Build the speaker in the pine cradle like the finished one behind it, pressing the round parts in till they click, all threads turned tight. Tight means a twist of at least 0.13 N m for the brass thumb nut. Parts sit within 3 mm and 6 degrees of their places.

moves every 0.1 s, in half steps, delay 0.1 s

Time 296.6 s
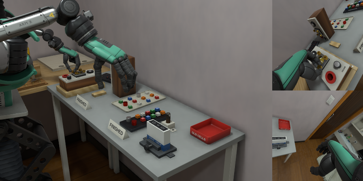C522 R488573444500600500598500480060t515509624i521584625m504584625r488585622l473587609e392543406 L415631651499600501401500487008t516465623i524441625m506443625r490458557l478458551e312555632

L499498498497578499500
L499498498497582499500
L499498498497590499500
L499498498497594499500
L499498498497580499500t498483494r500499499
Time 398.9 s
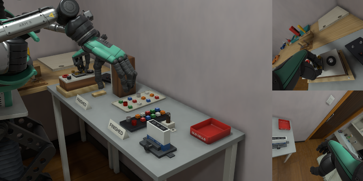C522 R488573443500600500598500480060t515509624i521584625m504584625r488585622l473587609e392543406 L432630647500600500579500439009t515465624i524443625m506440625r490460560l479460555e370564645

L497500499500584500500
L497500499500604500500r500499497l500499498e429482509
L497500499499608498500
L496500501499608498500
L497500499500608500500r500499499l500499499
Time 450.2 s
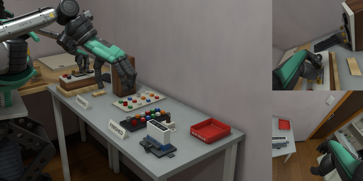C522 R487573443500600500598500480060t515509624i521584625m504584625r488585622l473587609e392543406 L431631648501600500451500413007t519465624i525441626m505446624r490457556l478458551e336560644

L498500501500500500500t499502500i500498500m500497500
Lt499502500i500498500m500497500
L499498498t498505499i500494499m500492500r500501501l500501501
L499486498t497507500i499495499m501491501r500500503
L500476500t497505501r500501504l501502505
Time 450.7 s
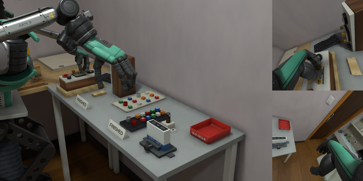C522 R487573443500600500598500480060t515509624i521584625m504584625r488585622l473587609e392543406 L431630648500600500451500413014t519469624i525437626m505441624r490457556l478458551e336560644

L500480500t497502501i499499500r500503505l501501504
Lr500502506
Lm501499500r500500504l501501503
Lr500499503
L500500500500494500500r500500502l500501503
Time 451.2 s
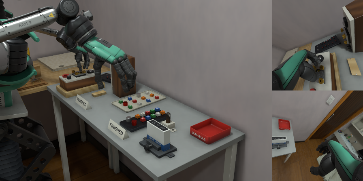C522 R487573443500600500598500480060t515509624i521584625m504584625r488585622l473587609e392543406 L431627648500600500451500413024t516473625i524433625m506434625r490459563l479460556e335559643

L500500500500466500500e540490509
L502500499500434500500r500501501
L503498501501418502500
L503502501499414503500
L503500501501414502500
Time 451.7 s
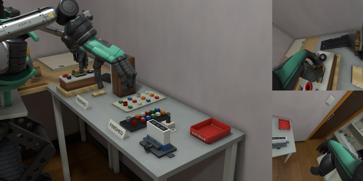C522 R487573443500600500598500480060t515509624i521584625m504584625r488585622l473587609e392543406 L431627648501600500489500401025t516473625i524434625m507434625r490460566l478461559e347558646

L503498501501414502500e584496499
L503498501501414502500
L503498501501420502500
L503506498500450500500
L505512497
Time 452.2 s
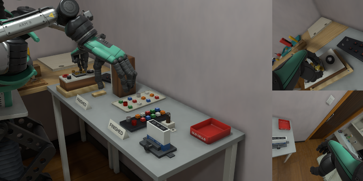C522 R488573443500600500598500480060t515509624i521584625m504584625r488585622l473587609e392543406 L432627648500600500562500421025t516473625i524434625m507434625r490460566l478461559e367558646

L503516498
L502516499t499496500i500503500m500503500
L500510500t499494500i500505500m500505500
L499504503i500505500m500505500
Lt500494500i500505500m500505500
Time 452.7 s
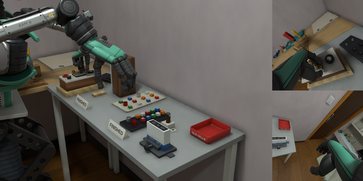C522 R487573443500600500598500480060t515509624i521584625m504584625r488585622l473587609e392543406 L432631647501600500568500426019t515470625i524436625m507436625r490460566l478461559e369560645

Lt500495500i500505500m500501500
Lt500497500i500505500
Lt500500499i500505500m500499500
Lt501493498i499502499m500503499
Lt502483495i498506498m499508497r500500498l501499499
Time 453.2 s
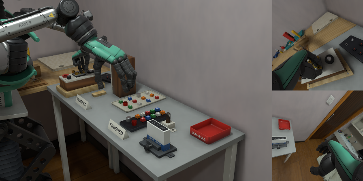C522 R487573443500600500598500480060t515509624i521584625m504584625r488585622l473587609e392543406 L432631647501600500568500426012t515467625i524442626m507438626r490460566l478461559e369560645

Lt502479493i498508497m499510496r500500497l501499497
L499498498500502500500i499508497
L497498499500518500500i499509496m500509496r500500497
L498498501498536501500r500500497l500500498e476488504
L498498501500546500500t502481493m500509496l500500498
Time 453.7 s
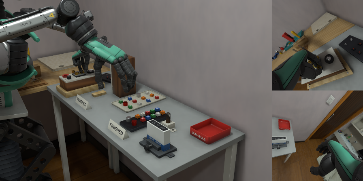C522 R488573443500600500598500480060t515509624i521584625m504584625r488585622l473587609e392543406 L432631647501600500564500423008t515464624i524443625m506440625r490460563l479460556e368559646

L498498501500548500500t501479492i497509497m500509496r500500497l500499498
L500498500500548500500t499478491i497510496m500509496l500499498
L500498500500546500500t498477491i497512496m500509496r500499497l500499498
L499498498500546500500t497475489i497514494m499510495l500499498
L497498499499546498500t495482493i498510496m500507497r500499498l500499498
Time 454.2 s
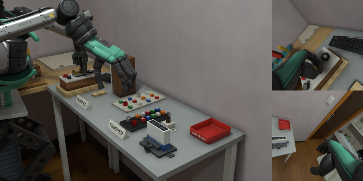C522 R487573443500600500598500480060t515509624i521584625m504584625r488585622l473587609e392543406 L432631648500600500526500403007t519464624i524442625m506441625r490460559l478459553e359558646

L497498499499548498500t495481492i498509496m500509496
L497498499500548500500t495479491i499510496m500510495r499499499
L497498499502546499500t494476490i498511496m500511495
L498498501501546497500t492477490r500499499
L498498501499548498500t490478490r500499499
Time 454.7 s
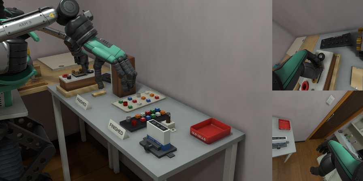C522 R487573443500600500598500480060t515509624i521584625m504584625r488585622l473587609e392543406 L432631647500600500483500402004t522462624i524444625m505441625r490458557l478458551e347559646

L500498500500548500500i498512495
L500498500500548500500t487479490
L500498500499544498500
L500496500499528498500t485479490
Lt497479490i498507497
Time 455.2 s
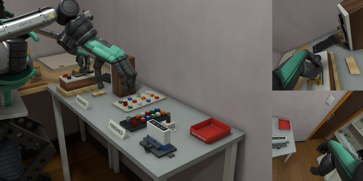C522 R487573443500600500598500480060t515509624i521584625m504584625r488585622l473587609e392543406 L432631647500600500443500418001t521460623i523447623m506440625r490457556l478458551e335560643

L496500501
hold
hold
Lt496485494
L497498502t496488495i499505498m499512494r500500501
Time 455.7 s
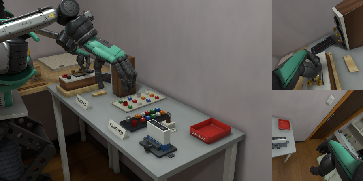C522 R488573443500600500598500480060t515509624i521584625m504584625r488585622l473587609e392543406 L432630647500600500439500421000t522453620i523448623m506439626r490457556l478458551e334560643

L497490502t494498500i500500499m499508497r500500503l501502502
L497484502t493509503i501496501m500503499r500502508l500501504
L497480502500500500500t493513503i501495501m500501499r500501506l500502505
L496484501t492517502i500493501m501495500l500501504
Lt497514501i500491500m500492500r500500502l500500502
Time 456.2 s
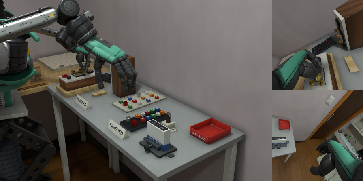C522 R488573443500600500598500480060t515509624i521584625m504584625r488585622l473587609e392543406 L432627648500600500439500421006t516462624i524441625m506441625r490459563l478460555e333560643

Lt499508500r500500502l501500502
Li500496500r500500502
L501500502r500500502
Lr500501501l500500502
Lr500501501
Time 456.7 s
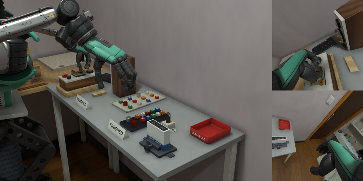C522 R487573443500600500598500480060t515509624i521584625m504584625r488585622l473587609e392543406 L432627648500600500439500421024t515473624i524433625m506434625r490459566l479461558e333559642

hold
hold
L500500500500456500500
L500500500498414501500e587484522
L503500501501396502500
L504496502502394503500
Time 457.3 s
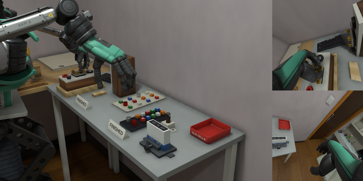C522 R487573443500600500598500480060t515509624i521584625m504584625r488585622l473587609e392543406 L432627648501600499474499403024t515473624i524433625m506434625r490460566l478461560e341558645

L502500499501394502500
L500498500501396502500e593498498
L501498502501396502500
L503498501501402502500
L500506500499438503500
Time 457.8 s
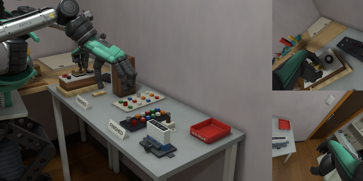C522 R487573443500600500598500480060t515509624i521584625m504584625r488585622l473587609e392543406 L432627648501600500564499423024t515473624i524433625m506433625r490460566l478461560e366557646

L496512501499476503500
L496516501500496500500
L497516499t500498500i500502500m500502500
L498510501t500496500i500504500m500504500
Li500504500
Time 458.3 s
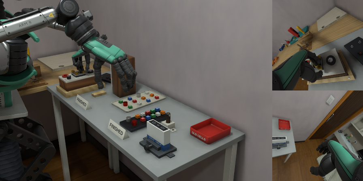C522 R487573443500600500598500480060t515509624i521584625m504584625r488585622l473587609e392543406 L432630648500600500577500437023t515472624i524434625m506434625r490460566l478461560e371560645

Lt500496500i500504500m500504500
Lt500497500i500504500m500504500
Lt500497500i500504500m500504500
Lt500497500i500505500m500499500
Lt501500500i500501500m500501500
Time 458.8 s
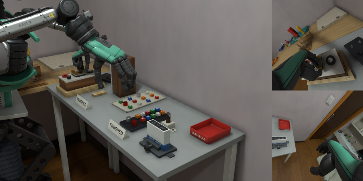C522 R487573443500600500598500480060t515509624i521584625m504584625r488585622l473587609e392543406 L432630648500600500577500437013t515468624i524440625m506439625r490460566l478461560e371560645

Lt501491497i499504498m500505498r500500499l501500499
Lt502484495i498507497m500509497r500500497l501500497
L500500500500504500500t502483494i498508497m500508496
L499500498500520500500i499508497m499508496r500500497e491490501
L499500498500536500500r500500497l501500498
L497498499500544500500t500485495l501500498
L497500499500546500500m500508497r500500497l500500498
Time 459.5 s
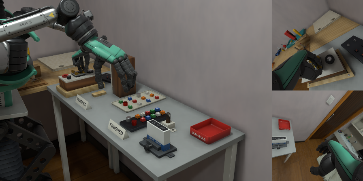C522 R488573443500600500598500480060t515509624i521584625m504584625r488585622l473587609e392543406 L432631648500600500568500426008t517464623i524442625m506440625r490460562l479461556e369558645

L498500501500548500500t499484494i498508497m500508497r500500497l500500498
L498498501500548500500t499481493i498509497m500508497l500500498
L498498501500546500500t498481493r500499497l500499498
L500500500499546498500t496481493i498510497l500499498
L501500502499546498500t495479491i498512495m501508496e460496501
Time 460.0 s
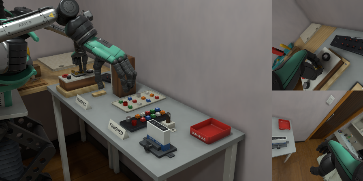C522 R487573443500600500598500480060t515509624i521584625m504584625r488585622l473587609e392543406 L431630648500600500530500405007t519464624i524441625m505443624r490460559l479460553e360558646

L501500502500548500500i498513495r499499499l500499499
L501500502500548500500t493480491
L500498500499548498500t491480492i497514495r500499499l500499499
L500498500499546498500t489480491m500505497r500498499
L500498500501546497500t487481491i497515494
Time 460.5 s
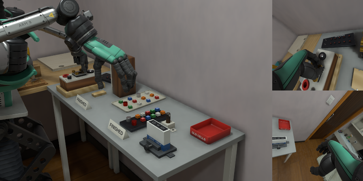C522 R487573443500600500598500480060t515509624i521584625m504584625r488585622l473587609e392543406 L431630648500600499487499401005t524462623i525439625m506445624r490459557l478459551e348558646

L500498500502548499500
L500500500500546500500t484483492i497516494
L501500502500528500500t494483493i496514495m500507496
L503504501500510500500
hold
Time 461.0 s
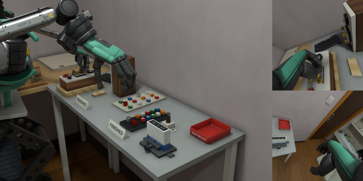C522 R487573443500600500598500480060t515509624i521584625m504584625r488585622l473587609e392543406 L431630648500600500452500412000t522458621i525439626m505447623r490457556l478458551e337559644

hold
L500498500i498515495
L500492500t495490496i499511496m501502498r500501502l500501501
L502484499500500500500t494501501i499505499m501496501r500501504l501502505
L502478499t493509503i499500500m501492503r500503507l501502507
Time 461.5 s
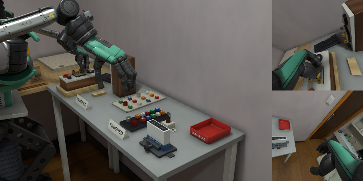C522 R488573444500600500598500480060t515509624i521584625m504584625r488585622l473587609e392543406 L431629648500600500451500413000t522458622i525440626m505448623r490458557l478459551e336559644

Lt494516503i500491501m501486503r500502508l501501506
L498496501t498514502r500501505
Li500494500r500500502l500500502
Lm500498500r500500501
Lr500500501l500500501
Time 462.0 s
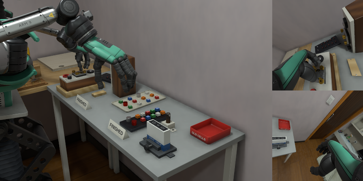C522 R487573443500600500598500480060t515509624i521584625m504584625r488585622l473587609e392543406 L431626648500600500451500413023t515472624i524434626m506434626r490460565l479461559e336559643

L499500498
hold
hold
L500500500498458501500e544488512
L501500502498414501500
L506498501501396502500
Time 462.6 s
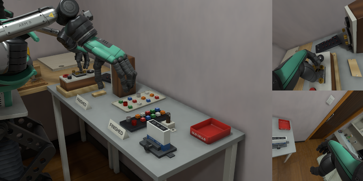C522 R487573443500600500598500480060t515509624i521584625m504584625r488585622l473587609e392543406 L431627648500600499461499408024t515473624i523434625m506433625r490460566l479461559e339558644

L504500499501396502500
L503498501501396502500e597496500
L502500499501402502500
L505504497501436502500
L508512497
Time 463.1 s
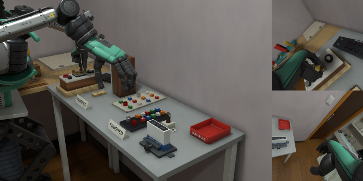C522 R488573443500600500598500480060t515509624i521584625m504584625r488585622l473587609e392543406 L432627648501600500551499414024t515473624i523434625m506433625r490460566l479461559e364557646

L504516499
L500518500t500497500i500503500m500503500
Lt500495500i500505500m500505500
L498502501i500505500m500505500
Lt500496500i500505500m500506500
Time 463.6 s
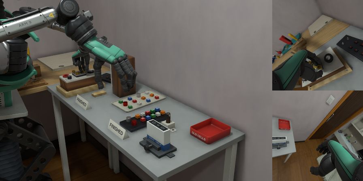C522 R487573443500600500598500480060t515509624i521584625m504584625r488585622l473587609e392543406 L433631647500600500560500420019t515470624i523436626m506436626r490460566l479461559e368558646

Lt500496500i500506500m500506500
L500500500t500496500i500502500m500506500
Lt499500500i500502499m500502499
Lt501491497i499506498m500505497r500500499l500500499
Lt502481493i498510496m499509495r500500497l500500497
Ll501500497
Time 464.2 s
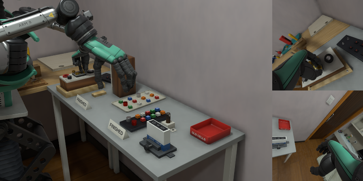C522 R487573443500600500598500480060t515509624i521584625m504584625r488585622l473587609e392543406 L432630648500600500560500420011t515467624i524441626m506441626r490460566l479461559e368558646

L500498500500502500500i498509497m500510496r500500497
L500498500500518500500r500500497l501499498
L500498500500536500500i498510497l501499498
L500498500500546500500t502482493m499510495r500500497l500500498e469490504
L500498500500548500500r500500497l500500498
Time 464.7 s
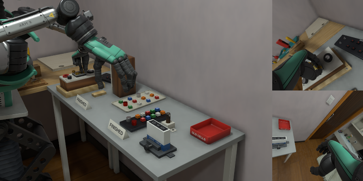C522 R487573443500600500598500480060t515509624i521584625m504584625r488585622l473587609e392543406 L432631647500600500548500412008t516465624i523441626m507442626r490460561l479460555e365558646

L502498499500548500500
L502498499499546498500t498482493r500499498l500499498
L500498500501546497500t497481493i498512495r500499498l500499498
L500498500501548497500t495479491i498514494m500509495
L501498502500548500500t494477491i498515494r499499499l500499499
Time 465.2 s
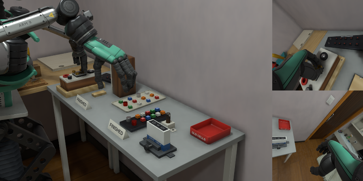C522 R487573443500600500598500480060t515509624i521584625m504584625r488585622l473587609e392543406 L432631647500600500507500400007t521464624i523441626m505444625r490459558l479459552e354558646

L503498501500548500500
L502496499500548500500t491478491m500506497r499498499
L502496499499548498500t489478491
L503498501499546498500t487480491
L503496501499546498500
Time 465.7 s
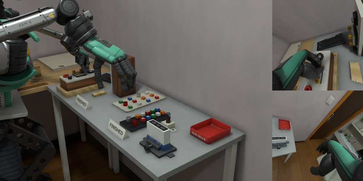C522 R487573443500600500598500480060t515509624i521584625m504584625r488585622l473587609e392543406 L432631648500600500464499407003t525462623i525441626m505447624r490458556l478458551e342559645

L503496501501548497500t484481491i497516494
L504496499501546497500
L504496499500528500500t488479490m501502498
L504496499500510500500
hold
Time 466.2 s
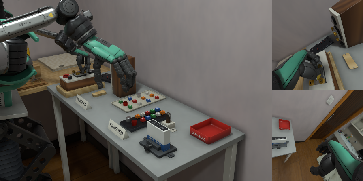C522 R487573444500600500598500480060t515509624i521584625m504584625r488585622l473587609e392543406 L431631648500600500432500426004t520463624i526440626m505449623r490457556l478458551e332560642

L506496498499502498500t488478490m501501499
hold
Lt500479492i495518493m500501500
Lt511488496i496513495m499509496
hold
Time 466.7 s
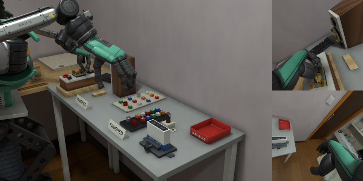C522 R487573444500600500598500480060t515509624i521584625m504584625r488585622l473587609e392543406 L433630648501600500431501428000t506449617i524449623m507445625r490457556l478458551e332560642

L493498497t510496499i499500500m499510495r500500501l500500501
L493494497t508506503i501495502m500504497r500501502l500500503
L494488499t506515506i501490503m500499499r500501505l501502507
L497484499t505514506r500502508l501503507
L499486498t503517505i501488502m500494500
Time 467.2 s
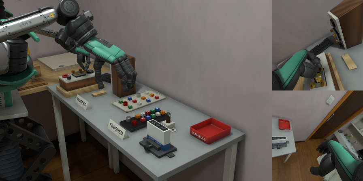C522 R487573443500600500598500480060t515509624i521584625m504584625r488585622l473587609e392543406 L432628648500600500431500428000t512452620i523449623m506443625r490458559l478459554e331560642

Lt501513502i501489501m500491501r500501505
L500500500
hold
hold
hold
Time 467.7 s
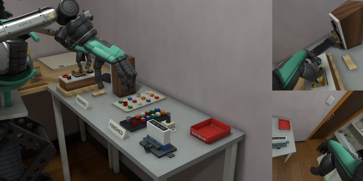C522 R487573443500600500598500480060t515509624i521584625m504584625r488585622l473587609e392543406 L432627648500600500431500427023t515472625i524434626m506434626r490460566l479461559e331560642

hold
hold
L500500500498454501500
L500500500498408501500e584478525
L503500501501390502500
L504496502504388502500
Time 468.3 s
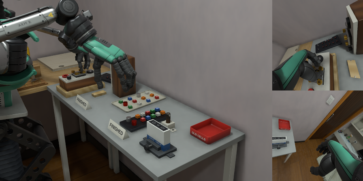C522 R487573443500600500598500480060t515509624i521584625m504584625r488585622l473587609e392543406 L432627648501600499467499406023t515472625i524434626m506434626r490460566l479461559e339558644

L503500501502388503500
L501498502501388502500
L501498502501386502500e589502493
L502500499501394502500
L502504496501434502500
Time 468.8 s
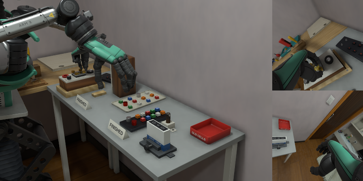C522 R487573443500600500598500480060t515509624i521584625m504584625r488585622l473587609e392543406 L432627648501600500563499423023t515472625i524434626m506434626r490460566l479461559e366557646

L497512495499476503500
L495516496
L497516499500500500500t500496500i500504500m500504500
L500510500t500494500i500506500m500506500
L498504501t500494500m500506500
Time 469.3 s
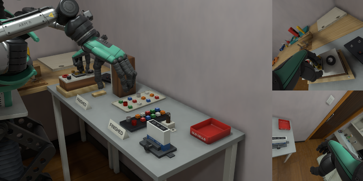C522 R487573443500600500598500480060t515509624i521584625m504584625r488585622l473587609e392543406 L432630647500600500577500437020t515471625i524435626m506436626r490460566l479461559e372559645

Lt500494500i499506500m500506500
Lt500495500i499506500m500501499
Lt500500499i500506500
Lt500493498i500503499m500505498
Lt501483494i499507496m500510496r500500497l500499498
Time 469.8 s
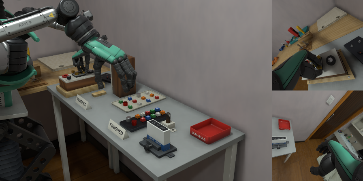C522 R487573443500600500598500480060t515509624i521584625m504584625r488585622l473587609e392543406 L432630647500600500577500437012t515468625i524442627m506439626r490460566l479461559e372559645

Lt502479493i498508496m499511496l501500497
Lm499510496r500500497l501499497
L500498500500504500500r500500497l501499498
L499498498500520500500r500500497l501499498
L497500499499536498500t501482493l500500498
